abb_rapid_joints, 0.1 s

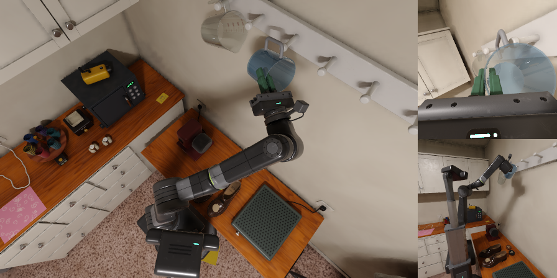R joints 120 23 23 97 80 147, 14 -526 961, 82 -53 20, -48 -84 -25, 7. Torso joints 540. Camera -160 -112 1450, 27 -30 -92, -73 -69 1
MoveAbsJ [120.3,23.4,23.4,96.8,80.4,147.2], vmax, fine, tool0;
g_MoveTo 7.3;
Set_torso [540.4];

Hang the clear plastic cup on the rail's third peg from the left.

MoveAbsJ [119.9,25.6,20.7,96.6,79.9,147.6], vmax, fine, tool0;
g_MoveTo 0.0;
